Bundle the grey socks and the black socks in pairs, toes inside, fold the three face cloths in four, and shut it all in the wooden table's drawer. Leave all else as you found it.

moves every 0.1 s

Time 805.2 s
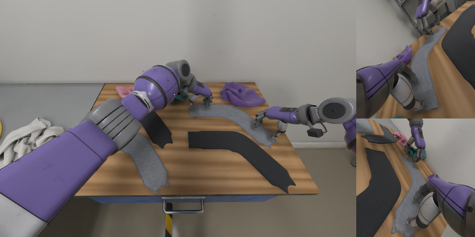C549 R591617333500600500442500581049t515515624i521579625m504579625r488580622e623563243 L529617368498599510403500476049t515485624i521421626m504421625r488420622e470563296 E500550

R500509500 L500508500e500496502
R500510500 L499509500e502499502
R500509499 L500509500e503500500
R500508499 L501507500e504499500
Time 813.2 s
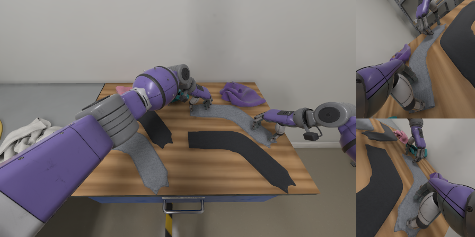C549 R591621333500600500442500581053t515513624i521581626m504581626r488582622e622564243 L530621368498599510403500476053t515487624i521419626m504419625r488419621e469560298 E500550

hold
hold
L500500500
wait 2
R500501500
L500501500
R500502500 L500503500
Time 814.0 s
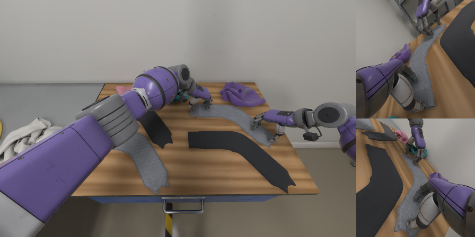C549 R591621333500600500442500581053t515512624i521581626m504581626r488582622e622564243 L529621368498599510403500476054t515488624i521419626m504419625r488418621e469560298 E500550

R500503500 L500503500e501497501
R500504500 L500503500e501496502
R500504500 L500503500e501498501
R500504500 L500504500e502499501
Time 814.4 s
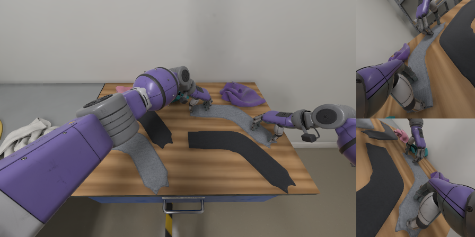C549 R591623333500600500442500581053t515512624i521581626m504581626r488582622e622565243 L530623368498599510403500476054t515488624i521419626m504419625r488418621e470559298 E500550

R501503500 L500503500e502499501
R500502500 L500502500e501499502
R500502500 L500502500
R500502500 L500502500
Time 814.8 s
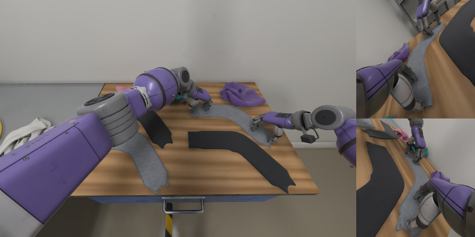C549 R591624333500600500442500581053t515512624i521581626m504581626r488582622e622565243 L530623368498599511403501476054t515488624i521419626m504419625r488418621e470558298 E500550

R500502500 L500502500
R500502500
hold
Li500500499
L500502500
Rt500504500i500497500m500497500r500497500 Lt500496501i500503500m500503500r500503500
Rt500506500i500495500m500495500r500495500 Lt500494501i500505501m500505500r500505500
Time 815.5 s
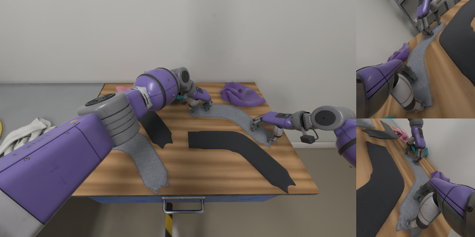C550 R584622332500600501443500582052t515513624i521580626m504581625r488581622e614564242 L524622367498599511403501477053t515487624i521419625m504419625r488419621e464557299 E500550

Ri500495500m500495500r500495500 Lm500505500r500505500
Rt500505500i500495500m500495500r500495500 Lt500496500i500505500m500505500r500505500
Ri500495500m500495500r500495500 Lt500496500i500506500m500505500r500505500
Rt500504500i500494500m500495500r500494500 Lt500496500i500506500m500505500r500505500
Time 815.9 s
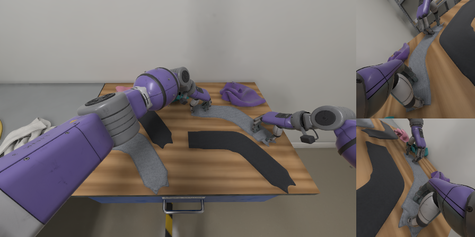C550 R584622332500600501443500582040t515519624i521574626m504575625r488574622e614564242 L524622367498599511403501477042t515482625i521423626m504426625r488426621e464557299 E500550

Rt500504500i500494500m500495500r500494500 Lt500495500i500506500m500505500r500505500
Rt500504500i500494500m500495500r500494500 Lt500495500i500507500m500505500r500505500
Rt500504500i500494500m500495500r500494500 Lt500495500i500507500m500505500r500505500
Rt500504500i500494500m500494500r500494500 Lt500494500i500508500m500505500r500505500
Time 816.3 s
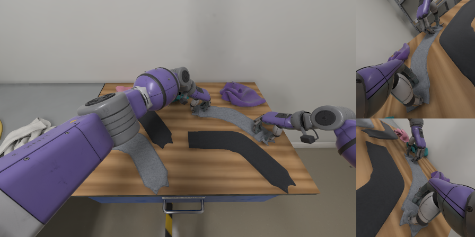C550 R584622332500600501443500582030t515523624i521568626m504569626r488567622e614564242 L524622367499599511403501477031t515477625i521429626m504432625r488432621e464557299 E500550

Rt500504500i500493500m500494500r500494500 Lt500494500i500508500m500505500r500505500
Rt500505500i500493500m500494500r500494500 Lt500494500i500509499m500506500r500505500
Rt500505500i500492499m500494500r500494500 Lt500494500i500509499m500506500r500505500
Rt500505500i500492499m500494500r500494499 Lt500494500i500509499m500506500r500505500
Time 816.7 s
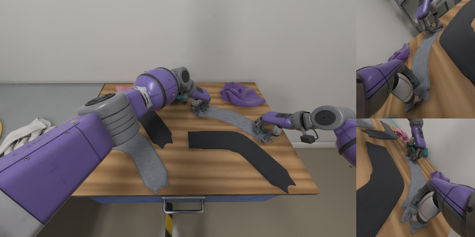C550 R584622332500600501443499582018t515529624i521561626m504562626r488559622e614564242 L524622367499599511403501477017t515469625i521437626m504439626r488439621e464557299 E500550

Rt500505500i500492499m500494499r500494499 Lt500494499i500508499m500506499r500505500
Rt500505500i500494500m500494500r500494500 Lt500493499i500508499m500506499r500505500
Rt500505500i500494500m500494500 Li500508499m500505499r500505500
Rt500506500i500493499m500494499r500495500 Lt500495500i499502499m500505500r500505500
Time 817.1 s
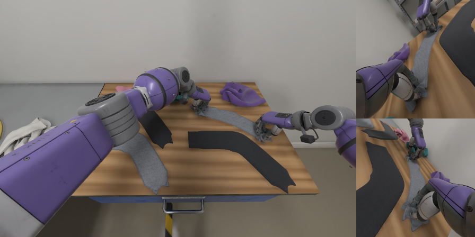C550 R584622332500600501442499582006t515534625i522554626m504557626r488552622e614564242 L524622367499599511403501477004t515463625i522443626m504445625r488445622e464557299 E500550

Rt500506500i499493498m500493499r500495500 L498503500t500495500m500505500r500505500
Rt500506500m500493499 Lt500494500m500506500r500505500
Rt500508500m500498499 Lt501492499m500507499r500505500
Rt500510499 Lt501489496i500506498m500504497r500502500
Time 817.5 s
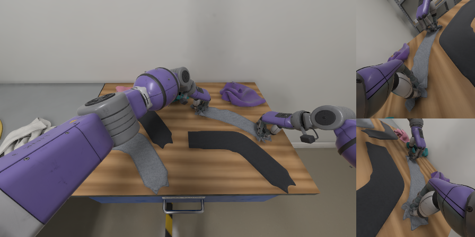C550 R584622332500600501442499582000t515537626i521550626m504554627r488547622e614564242 L524622367499599511403501477003t514462626i521441626m503448627r488451622e464557299 E500550

Rt502518494i499491497m501493497 Lt503475490i499515495m501509495r500502500
Rt504531485i498482492m501488495 Lt505462481i499522491m502513493
Rt506542477i497474487m501483493 Lt506460478i499523489m502515492
Rt505537479
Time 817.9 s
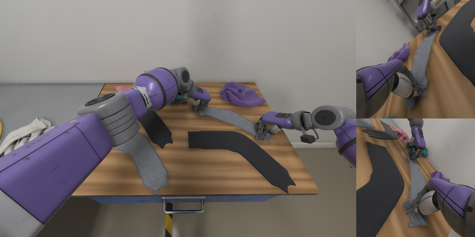C550 R584622332500600501442500582000t514547623i522549625m504553627r488547622e614564242 L524622367498599511403501477000t514460625i518443625m505446627r488453622e464557299 E500550

Rt506534481
hold
hold
R500496501 L501496499499500501500
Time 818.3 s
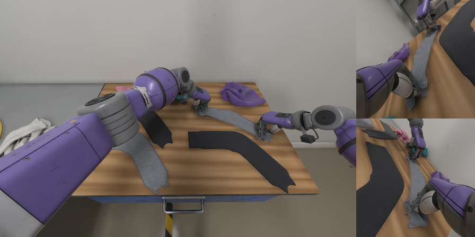C550 R584622332500600501442500582000t513548623i521547624m505552627r488547622e614564242 L524622367498599510403501477000t515459625i519443625m502448626r488453622e464557299 E500550

R499488502 L502488498e492492505
R497478504 L503478497499500500500
R494471504 L503472496
R491469503 L501470494
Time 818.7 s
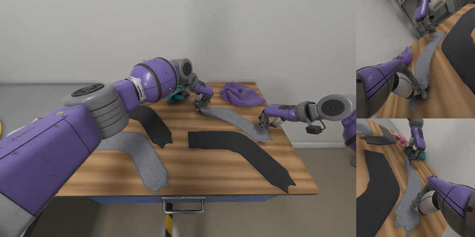C549 R589615334500600500442500581000t512549623i521547624m505552627r488547622e623563245 L531615366498600509403500476000t516458625i519442626m503449626r488453622e465554300 E500550

R487470501 L499470493498501499500
R482471499t503494502i500503501m499499498r500504500 L493471493
R478471497 L488471493498501500500
R473473494i499502500 L481473492498502500500e473486503
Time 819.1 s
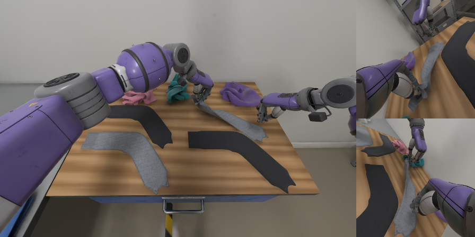C549 R580601334500600500442500581000t513546624i522551626m504552626r488550622e623560247 L527601363498600507403500478000t516458625i519442626m503449626r488453622e456550302 E500550

R468475492t503508497i498494497m501495497 L476475491498502499500
R465479491t504517492i498488495m501493496 L472478492498502499500
R464482490t506525488i498484493m501490495 L471482492497502500500
R465488491t506525487i499483492 L471488491
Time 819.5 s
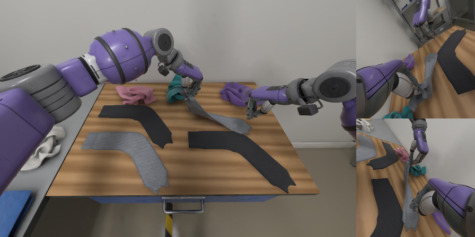C549 R565591329500600500442500581000t513550622i523548625m504552626r488551622e622560251 L515591359499600505402500480000t516458625i519442626m503449626r488453622e442545302 E500550

R466494492t505520490i497486494m501491495 L472494491498501500500
R466498492t504515493i497491496m501491496 L472498491498502500500
R467499492 L473500492
R466500491t504513494i497493496m501492496 L471501491499501500500e474499490
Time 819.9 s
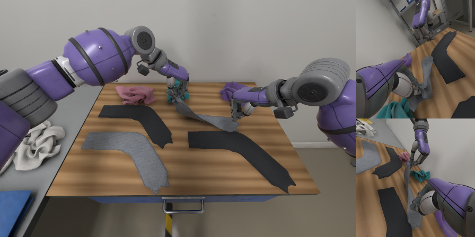C549 R551590326500600500442500581000t512550622i521547625m504553627r488551622e617565257 L503591355499600503402500482000t516458625i519442626m503450626r488453622e431546298 E500550

R465500492t505511495 L470501491499501500500e474498489
R465501492t505514493i499491496m501491495 L469500491499501500500e475500488
R465501491t506520490i499488494m501489494 L468501491499502500500e475501487
R465500491t506522489i499487494 L467500491
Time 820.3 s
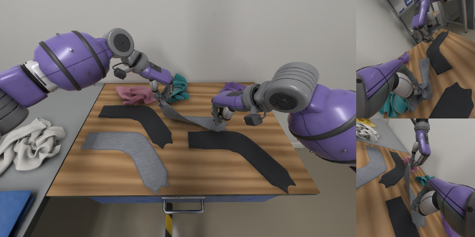C549 R535591322500600500442500581000t511550622i520547624m504553627r488551622e609571264 L489591351500600503401500484000t516458625i519442626m503450626r488453622e419546293 E500550

R465500492t506521489 L467500491499501500500
R464500491i500487494m501488494 L466500491499501500500
R463500491t508519490i501488494m501488494 L465501491499501500500
R464501491t507518491i500489495 L465501491499501500500
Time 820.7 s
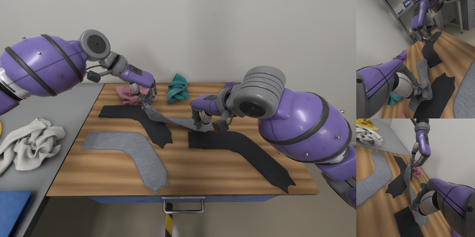C549 R520591318500600500442500581000t511551622i520546624m504554627r488551622e597576273 L474591347500600502401500486000t516458625i519442626m503450626r488453622e409546286 E500550

R463501491 L463501491499501500500
R462501491t507520490i500488494 L462501491499502500500e480496482
R461501490t507518491i500489495m501489494 L460501491
R461501490 L459501491499501500500
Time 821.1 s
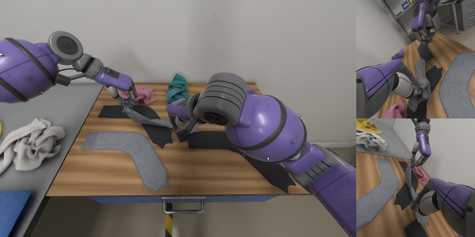C549 R503591314500600500442500581000t510551621i518547624m504555627r488551622e583580280 L457591342500600501401500488000t516458625i519442626m503450626r488453622e400545278 E500550

R462501491t507519491m501488494e467502513 L460502491
R464501491i501488494 L462501492499501500500
R468501492t508518491i501489494 L467501492
R475501493t507517492i500490495m501488494 L473501494499501501500
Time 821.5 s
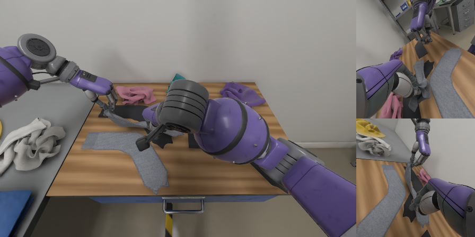C549 R488592310500600500442500581000t513551622i523543623m504554627r488551622e568581284 L441592339501600500401501489000t516458624i519442626m503450626r488453622e394545271 E500550

R483501495t506519490i497492496 L481501496
R491500498t505521489i497491496m500487494 L489501498
R497500499i499489494m500486493
Rt508516492i501491496m501487494
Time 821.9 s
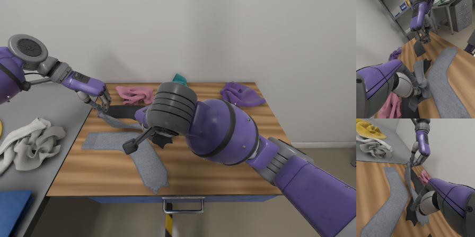C549 R485592309500600500442500581000t509551621i519544623m502555628r488551622e564582285 L437592338500600500401500489000t516458624i519442626m503450626r488453622e393544269 E500550

Rt508512495i502494497m503489494
Rt507513494
Rt506515493i499493497m501488494
Rt506521489i498490495m500486493
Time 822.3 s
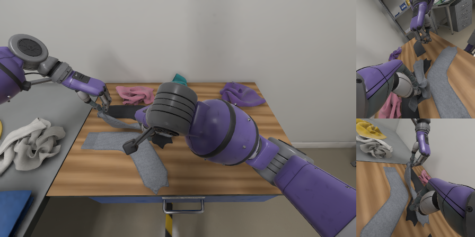C549 R485592309500600500442500581000t511551621i521545623m503555627r488551622e564582285 L437592338500600500401500489000t516458624i519442626m503450626r488453622e393544269 E500550

Rt506519490i498490495m501487493
Rt506513494i499494497m503489495
Rm503490495
Rt506517492i499492496m501488494
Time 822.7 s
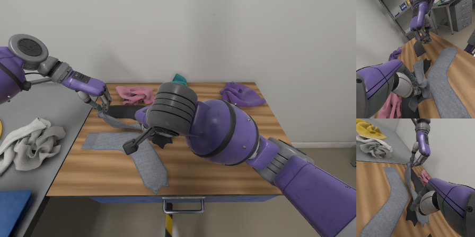C549 R485592309500600500442500581000t510551621i520544623m504555628r488551622e564582285 L437592338500600500401500489000t516458624i519442626m503450626r488453622e393544269 E500550

Rt507517491
Rt507516492i500492496
Rt506514493i498494497m502489494
Rt505514493
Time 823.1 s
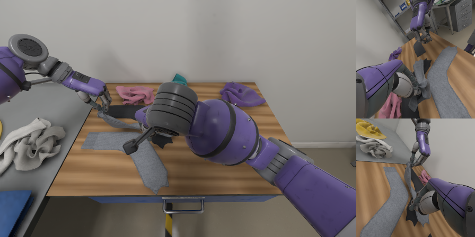C549 R485592309500600500442500581000t513553621i521544623m503554627r488551622e564582285 L437592338500600500401500489000t516458624i519442626m503450626r488453622e393544269 E500550

Rt504517491i497494496m502489494
Rt507521488i499489494m502487493
Rt507524486i499488493m502485493
Rt507525484i498487493m502485492
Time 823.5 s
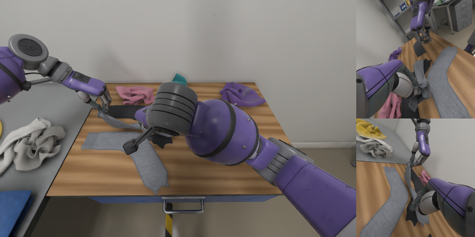C549 R485592309500600500442500581000t512553621i520543622m504555627r488551622e564582285 L437592338500600500401500489000t516458624i519442626m503450626r488453622e393544269 E500550

R501501502t506522487i499490495m501487494r500502500
R503501505500499500500t505501497i500507501m498499497r499512501
R506502508500498500500t504474504i501523504m496515498r499524501
R508503512500497500500t503466505i501536504m500518499r500525500
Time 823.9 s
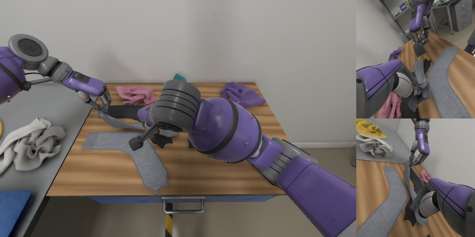C549 R486593312500600500440500580000t511545620i521552623m504565626r487569623e566581285 L437592338500600500401500489000t516458624i519442626m503450626r488453622e393544269 E500550

R509505515500497500500t503468506i501533504m500514500r501516499
R510506517500496500500t502478501i500517500m500510499
R511507518500496500500
R510508518500496501500t501494500
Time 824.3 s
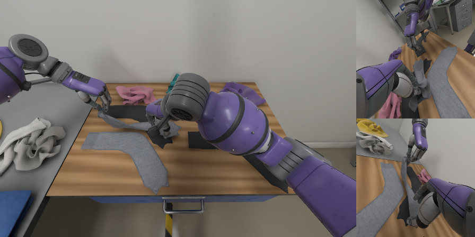C549 R491595319500600500435500576048t515515624i521579626m504579625r488579622e571581284 L437592338500600500401500489000t516458624i519442626m503450626r488453622e393544269 E500550

R509509517500496501500
R508509516500496500500
R507510516500496500500
R506510516500496500500
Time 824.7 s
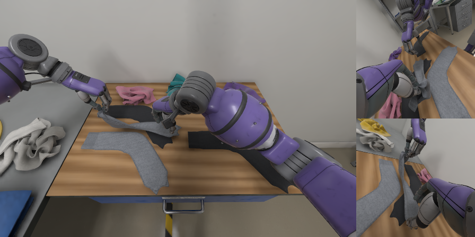C549 R494600327500600500431500572050t515514625i521579625m504579625r488579622e575580284 L437592338500600500401500489000t516458624i519442626m503450626r488453622e393544269 E500550

R506511515500496500500
R505511515501496500500
R503512515501497500500
R503514514500497500500
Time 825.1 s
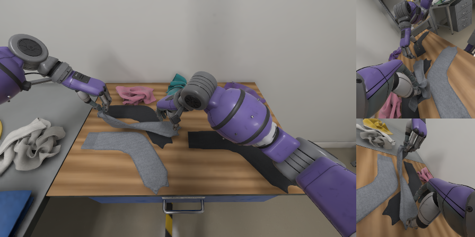C549 R496605333500600500427500568050t515514625i521579625m504579625r488579622e576580283 L437592338500600500401500489000t516458624i519442626m503450626r488453622e393544269 E500550

R503515513500497500500
R503516514500497500500
R502516513500497500500
R501515511
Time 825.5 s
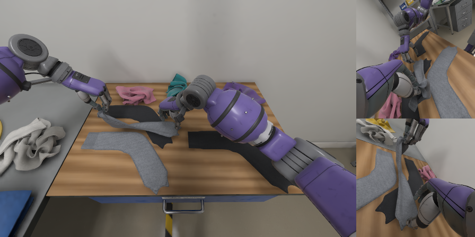C549 R497611338500600500424501565050t515514625i521579625m504579625r488579622e576580283 L437592338500600500401500489000t516458624i519442626m503450626r488453622e393544269 E500550

R501513508501498501500
R501511506
R501507504500499500500
R500503502
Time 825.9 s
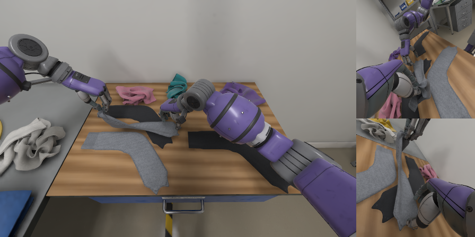C549 R497616341500600500422500563050t515514625i521579625m504579625r488579622e575581283 L437592338500600500401500489000t516458624i519442626m503450626r488453622e393544269 E500550

hold
hold
R501502501500503500500
R501504501500505500500
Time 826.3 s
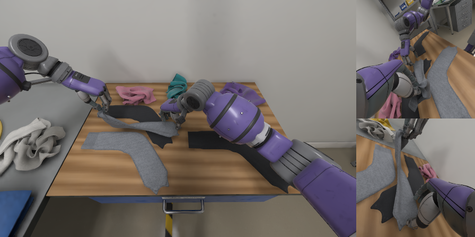C549 R497617341500600500424500565050t515514625i521579625m504579625r488579622e575581283 L437592338500600500401500489000t516458624i519442626m503450626r488453622e393544269 E500550

R500506500500508500500
R499508500500510500500
R499511500500511500500
R500511500500511500500
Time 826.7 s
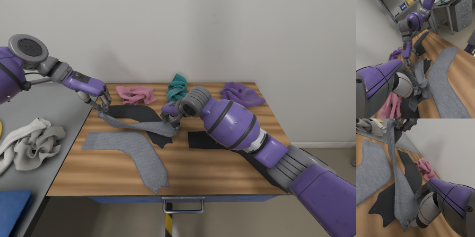C549 R497620342500600500435500576050t515514625i521579625m504579625r488579622e573584281 L437592338500600500401500489000t516458624i519442626m503450626r488453622e393544269 E500550

R500510500500507500500e499504497
R500509500
R501508501500501500500
R500506500500501500500
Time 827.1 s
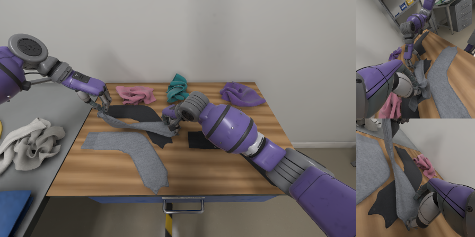C549 R497624342500600500438500579050t515514625i521579625m504579625r488579622e573585280 L437592338500600500401500489000t516458624i519442626m503450626r488453622e393544269 E500550

hold
L500500500
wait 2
Rt500506500i500495500m500495500r500495500
hold
Rt500506500i500495500m500495500r500494500
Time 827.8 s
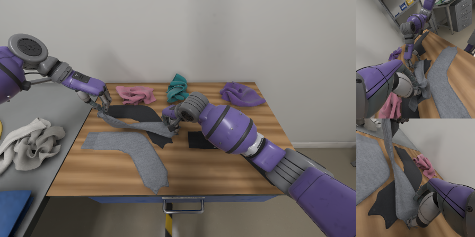C549 R497624342500600500439500579043t515517625i521576625m504575625r488576622e573585279 L437592338500600500401500489000t516458624i519442626m503450626r488453622e393544269 E500550

Rt500505500i500495500m500495500r500494500
Rt500505500i500495500m500495500r500494500
Rt500505500i500495500m500495500r500494500
Rt500505500i500494500m500495500r500494500
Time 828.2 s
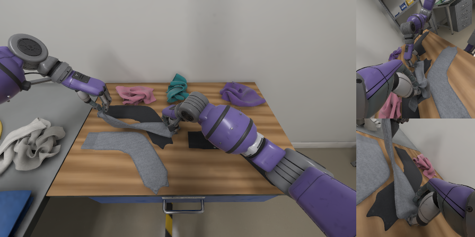C549 R497624342500600500439500579033t515522625i521571626m504569625r488568622e573585280 L437592338500600500401500489000t516458624i519442626m503450626r488453622e393544269 E500550

Rt500506500i500494500m500495500r500494500
Rt500506500i500494500m500495500r500494500
Rt500506500i500494500m500495500r500494500
Rt500506500i500494500m500495500r500494499
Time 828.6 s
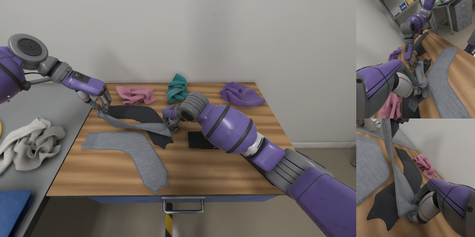C549 R497624342500600500439500579020t515528625i521564626m504563625r488561622e573585280 L437592338500600500401500489000t516458624i519442626m503450626r488453622e393544269 E500550

Rt500507499i500493499m500495500r500494499
Rt500507499i500493499m500495500r500494500
Rt500506500i500494500m500495500
Ri500495500m500495500r500495500
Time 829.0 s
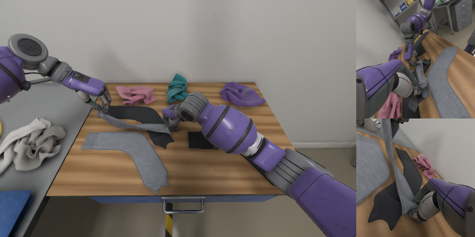C549 R497624342500600500439500579007t515535625i521557626m504557625r488554622e573585279 L437592338500600500401500489000t516458624i519442626m503450626r488453622e393544269 E500550

Rt500505500i500494500m500495500r500494500
Rt500507500i500493500m500495500r500495500
Rt500508500i500493499m500494500
Rt500507499i500493498m500494499
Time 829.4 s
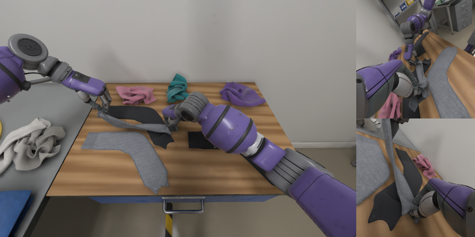C549 R497624342500600500439500579001t515537626i521553626m504552626r488548622e573585280 L437592338500600500401500489000t516458624i519442626m503450626r488453622e393544269 E500550

Rt501511496i499493497m501497498
Rt502520493i498488495m501494497
Rt503527490i498484494m501492496
Rt503528489i498483493
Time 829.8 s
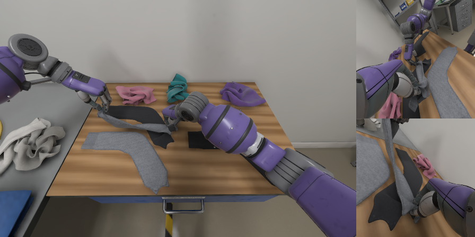C549 R497624342500600500439500579000t515538626i521553626m504551626r488547622e573585280 L437592338500600500401500489000t516458624i519442626m503450626r488453622e393544269 E500550

hold
hold
hold
R499499499
R498494498
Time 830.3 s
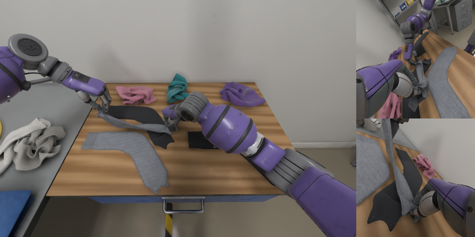C549 R497623342500600500439500579000t515538626i523551626m504551626r488547622e573585280 L437592338500600500401500489000t516458624i519442626m503450626r488453622e393544269 E500550

R497487497
R496482497
R495480497
R495478497
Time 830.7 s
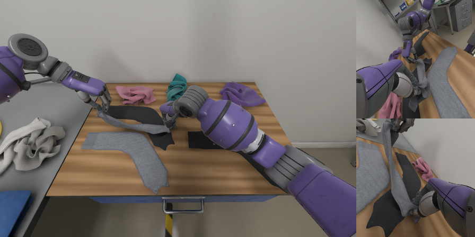C549 R495616340500600500439500579000t515538626i523551626m504551626r488547622e572584281 L437592338500600500401500489000t516458624i519442626m503450626r488453622e393544269 E500550

R495479497
R496481497
R497485497
R497490498
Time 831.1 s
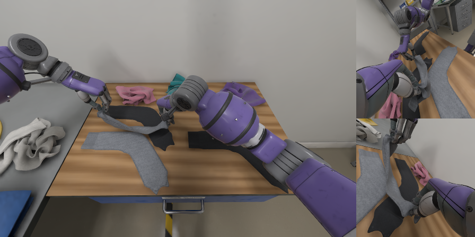C549 R494608339500600500439500579000t515538626i523551626m504551626r488547622e571581284 L437592338500600500401500489000t516458624i519442626m503450626r488453622e393544269 E500550

R498495499
R500498500
hold
hold
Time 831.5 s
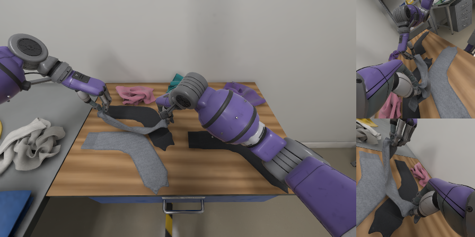C549 R493607339500600500439500579000t515538626i523551626m504551626r488547622e571581284 L438592338500600500401500489000t516458624i519442626m503450626r488453622e393544269 E500550

hold
R500495498500501500500
R500489495500502500500
R500482491500503500500 L499500501
R500479488500504500500
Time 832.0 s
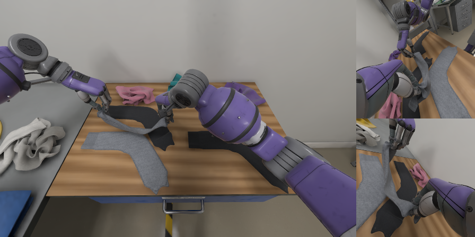C549 R493602337500600500441500581000t515538626i523551626m504551626r488547622e571580285 L437592338500600500401500489000t516458624i519442626m503450626r488453622e393544269 E500550

R500478485500505500500 L499500501
R501480483500505499500
R501486482500506499500 L499500500
R500492480500507500500 L499500500
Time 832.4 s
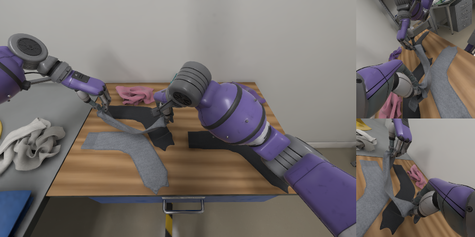C549 R494594329500600500448500585000t515538626i523551626m504551626r488547622e570580285 L437592339500600500401500489000t516458624i519442626m503450626r488453622e393544269 E500550

R500497478499508500500e499504497 L499501500
R500500475499509500500 L499502499
R500502474500510500500 L499504499
R500503473500510500500 L499505498
